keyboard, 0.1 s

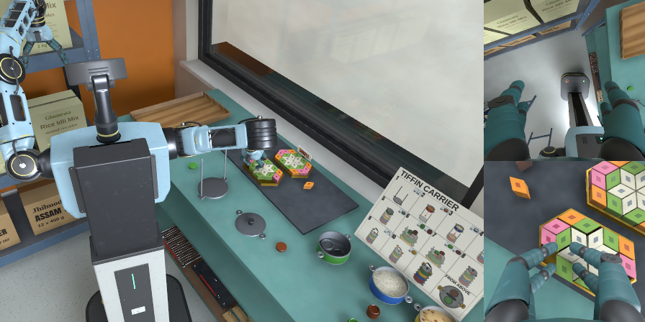R 134 1027 1284, 19 90 40, 90 1 -43, 15, tips 19 -17 130, 19 15 130, -19 20 131, -19 -21 131. L -657 645 1309, 0 100 0, 94 0 35, 112, tips 19 66 131, 19 -66 131, -19 -66 131, -19 66 131. Base. Camera 1083, 5 62 78, 100 -8 0

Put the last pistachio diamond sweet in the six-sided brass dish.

R> z16 middle 0 2 0 ring 0 -2 0
